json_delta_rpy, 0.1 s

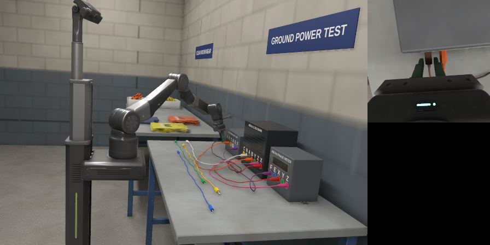R 717 408 913, 34 1 -94, 2 -100 0, 26. Base. Camera 84 -1546 1370, 18 97 -17, 98 -17 7

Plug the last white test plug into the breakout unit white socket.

{"arm": {"position": {"x": -4.9, "y": 0.0, "z": 11.4}}}
